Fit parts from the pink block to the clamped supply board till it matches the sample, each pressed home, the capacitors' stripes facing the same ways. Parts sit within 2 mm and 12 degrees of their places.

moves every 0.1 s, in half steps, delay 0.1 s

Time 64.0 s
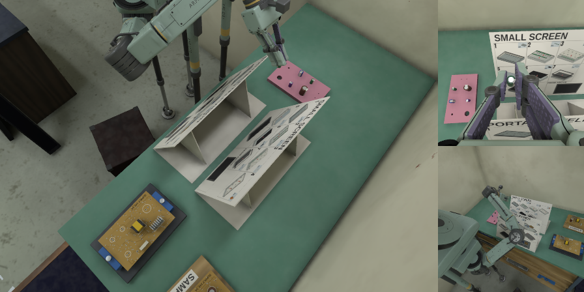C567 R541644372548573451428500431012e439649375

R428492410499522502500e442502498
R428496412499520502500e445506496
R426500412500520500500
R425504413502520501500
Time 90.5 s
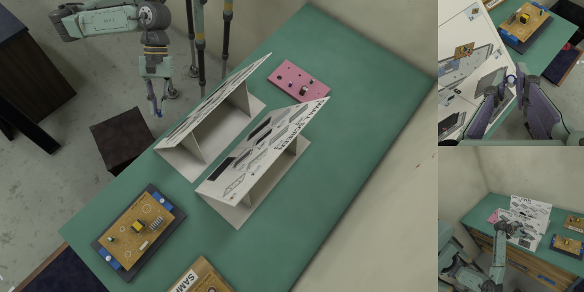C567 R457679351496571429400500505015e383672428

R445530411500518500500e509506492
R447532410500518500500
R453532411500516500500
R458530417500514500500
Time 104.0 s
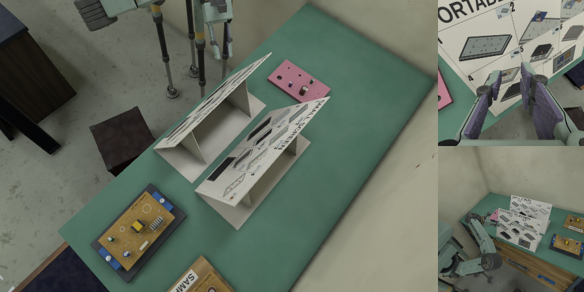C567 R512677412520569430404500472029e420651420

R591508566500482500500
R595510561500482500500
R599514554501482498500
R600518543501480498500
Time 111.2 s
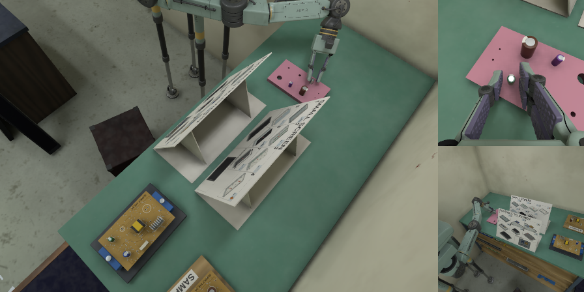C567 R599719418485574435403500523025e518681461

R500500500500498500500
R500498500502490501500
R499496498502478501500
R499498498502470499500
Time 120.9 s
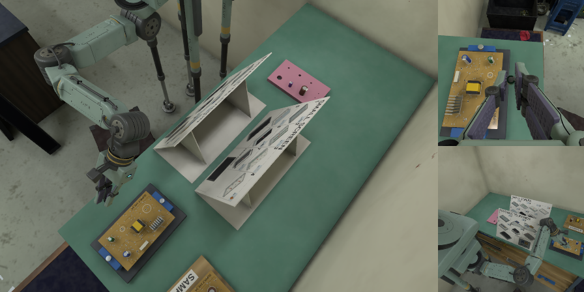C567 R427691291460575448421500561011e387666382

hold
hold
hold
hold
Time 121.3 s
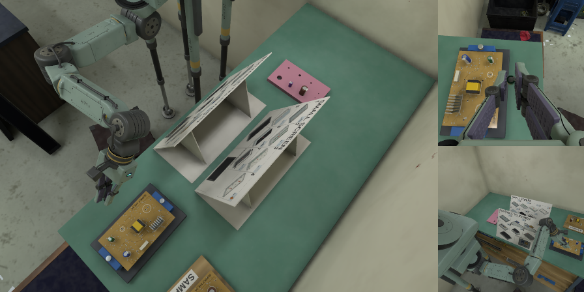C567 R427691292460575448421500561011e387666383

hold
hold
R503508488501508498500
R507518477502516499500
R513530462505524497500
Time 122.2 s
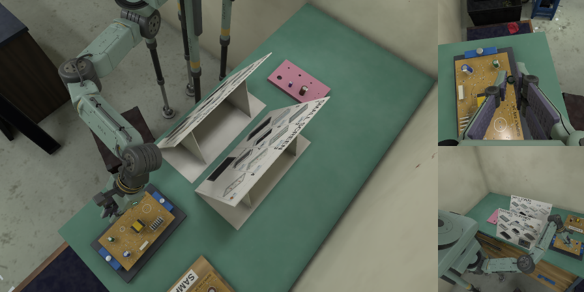C567 R432701279451580465442499581011e409670371

R511540470501520498500
R505538483
R502536492499504498500
R499524498
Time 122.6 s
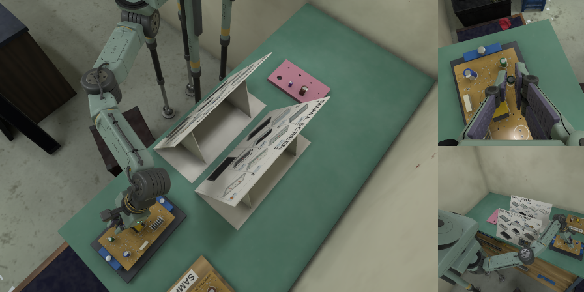C567 R433709275449581470449500586011e417675369

R498508499500500500500
hold
hold
R500500500
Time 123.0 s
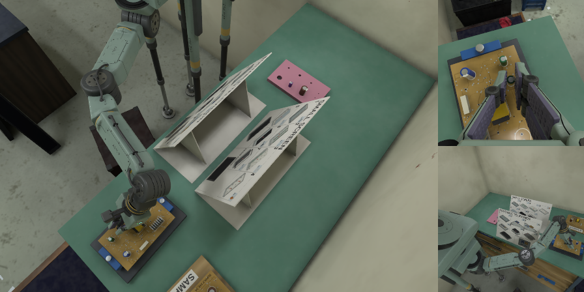C567 R433710274449581470449500586011e417676369

hold
R499500502
hold
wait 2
R501504498
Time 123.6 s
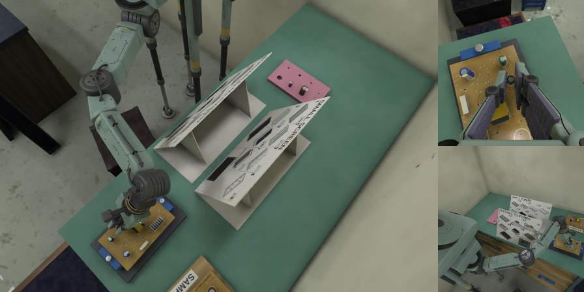C567 R433710275449581470449500586011e417676369

R501508498
R500512500
R500512500
R500516500
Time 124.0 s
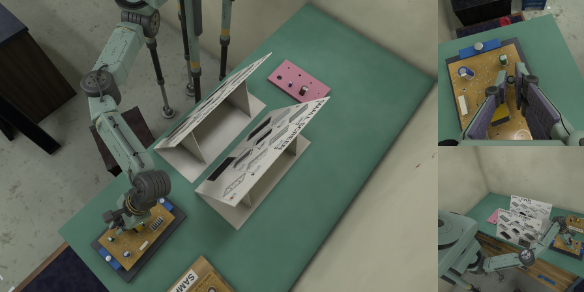C567 R433712275449581470449500586011e417677369

R498522499
R499528498
R497534497
R497530497
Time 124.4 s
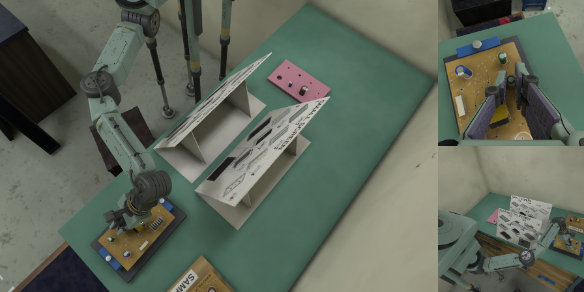C567 R433714275448580469449500586011e416678368

hold
hold
R499520498e500498500
R499510498
R501502498
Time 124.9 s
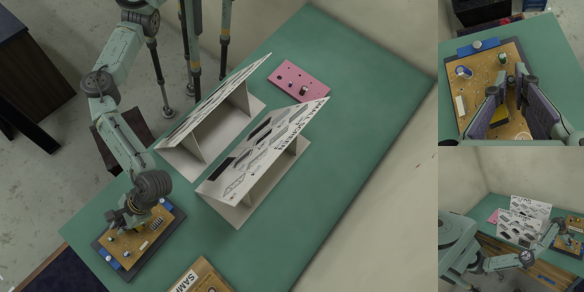C567 R433714275448580469449500586011e416677369

R501498498
hold
R500496500
hold
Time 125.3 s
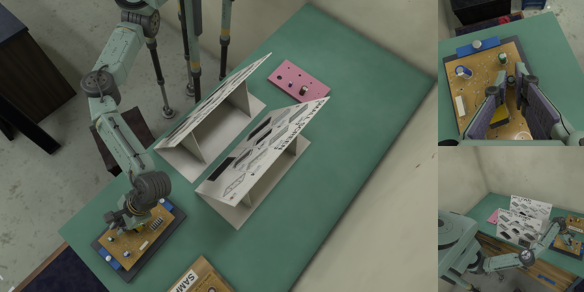C567 R433714275449581470449499586011e417677369

hold
R500498500500500500512
R500500500
hold
hold
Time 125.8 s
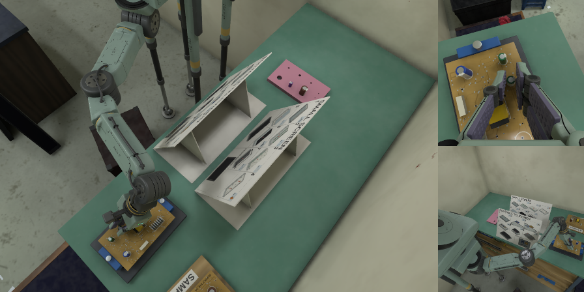C567 R433713275449581470449500586022e417677369

R500502500
hold
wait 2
R500482500
R499458502
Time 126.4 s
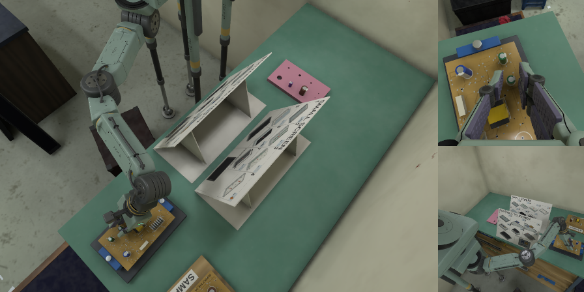C567 R433714275449581471449499586023e417676369

R496438515498490501500
R489430532497480503517
R480438546496474505500
R479452552496468507500e403470540
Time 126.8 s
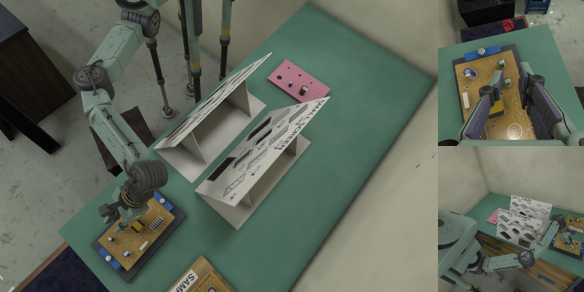C567 R431701279451579464442500581025e406670373

R480464555494466507500
R480468553494468505500
R485474544497476503500
R489482530499484504500
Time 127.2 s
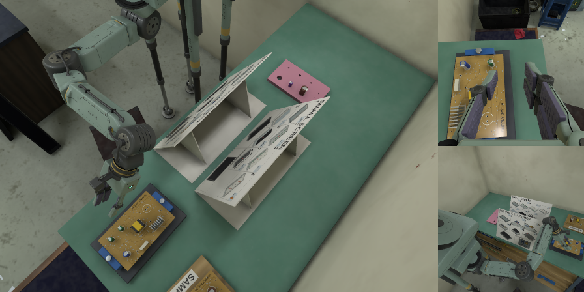C567 R427693290457575450425501566040e388666382

R494492515499490502500
hold
R500500500
hold
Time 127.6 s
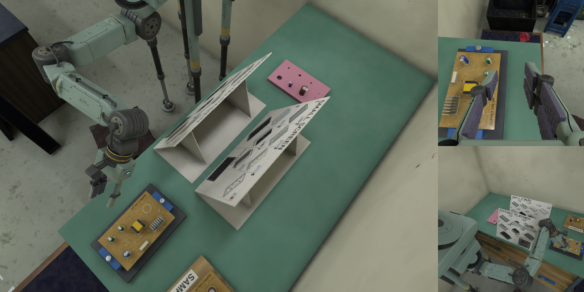C567 R426691293459574447421500561040e385666384

B499499500
B493495500
B482489500
B469481500
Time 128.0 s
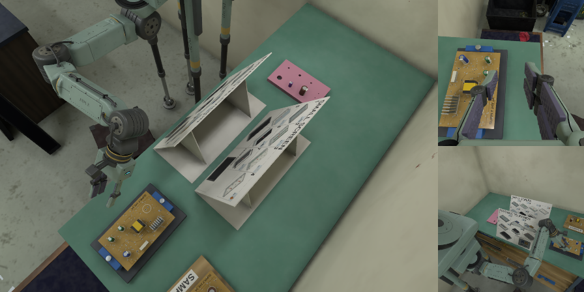C567 R426691295459575447421500561040e385666387

R501496504 B458474501
B451469501
B449468501
B452470500
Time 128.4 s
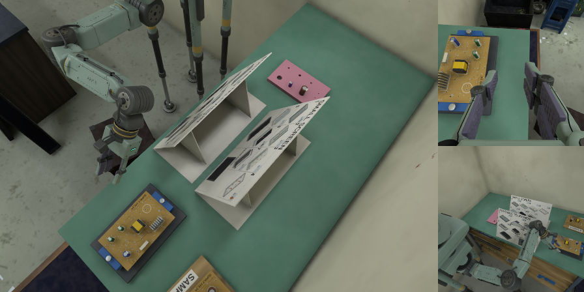C567 R428691316459574447421500561040e387666410

B459474500
B468480500
B480488501
hold
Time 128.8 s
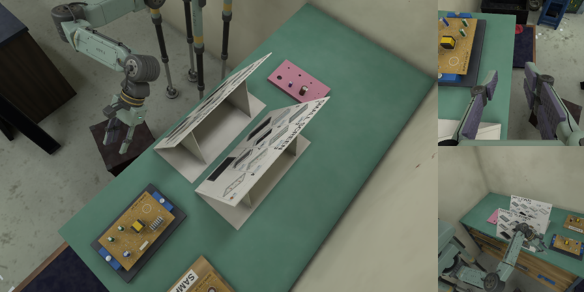C567 R430690336459574447421500561040e389666427

hold
hold
hold
hold
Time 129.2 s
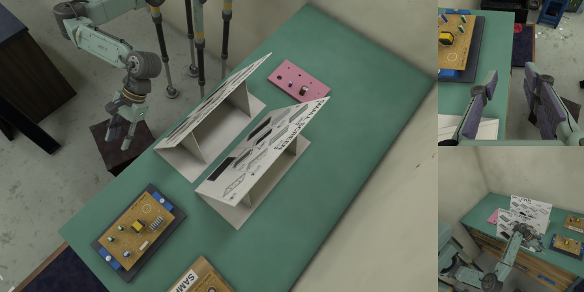C567 R430691336460574447421500561040e389666426

hold
hold
hold
R516494515498494501500
R535488531494486505500
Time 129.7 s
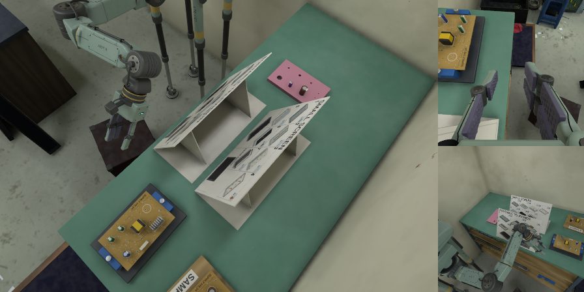C567 R430691336460574447420500560040e388666427

R556482552492478506500
R570480567492474506500
R580482576493472504500e490484514
R579486580495472503500
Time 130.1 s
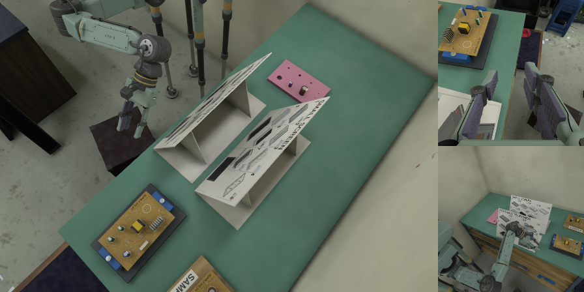C567 R443687348466569436411500546040e386663430

R580490582498474501500
R582492583498476499500
R580496582501478498500
R578498583504478499500
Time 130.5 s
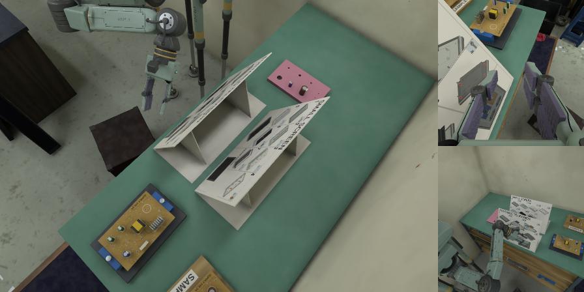C567 R460685365478567429404500529040e387662429

R579500584504478499500e531484486
R581502586506480500500
R579504586506482500500
R579508586509482498500
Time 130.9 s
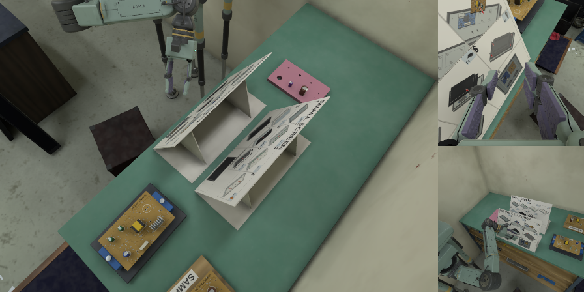C567 R476685383489569428401500515040e395659426

R578510588509482498500
R578510590511482499500
R576510587511484499500e571482479
R578512583513484500500e576482483
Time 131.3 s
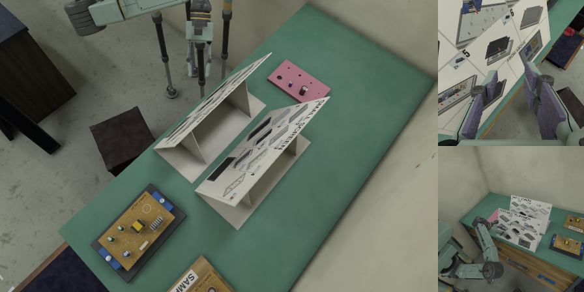C567 R492687402499573432400500502040e408656421

R581514585513484500500e584484483
R583514581513484500500
R584514577512486501500
R588514570514486502500
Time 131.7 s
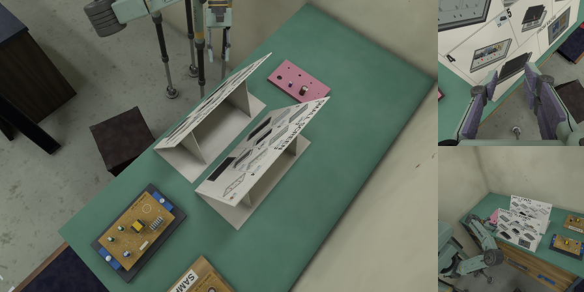C567 R509690419506578438400500491040e428653418

R592514563514488502500
R598516556515488500500
R606518544515490500500e600504509
R607520527512492501500e594506513
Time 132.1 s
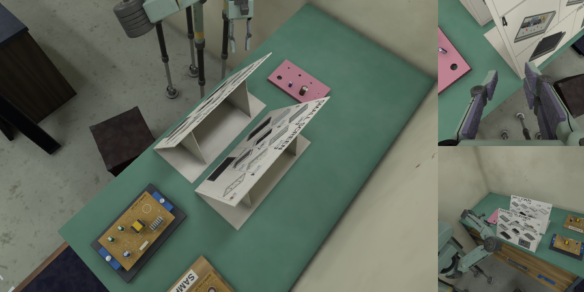C567 R529693432509584447402500482040e450653418

R607518506512494501500e587512515
R608518486512498501500e581520516
R603518462511502499500e573524515
R597518445511504499500e566526515
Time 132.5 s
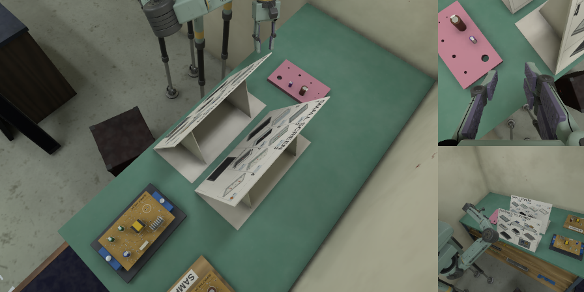C567 R552697433508589455402499480040e468656422

R590516435508506500500e561526518
R588516428508506500500e566526524
R589518426507508498500e571528529
R585518425507508498500e574526539
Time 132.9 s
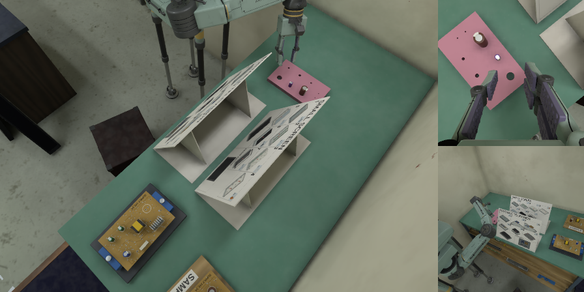C567 R571700420505592462401499484040e483662428

R574518434504506499500e570522544
R560520445504504499500e562522543
R537528465
R521532477501502498500
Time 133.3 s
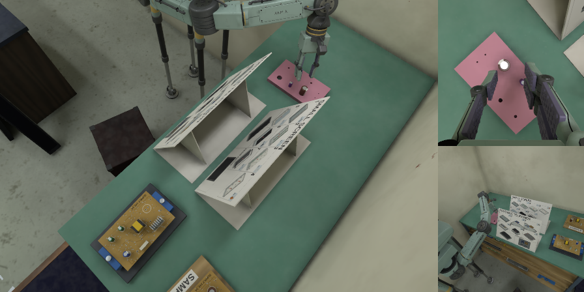C567 R586705408503594467401499489040e497666437

R508522488
R502508494
hold
hold
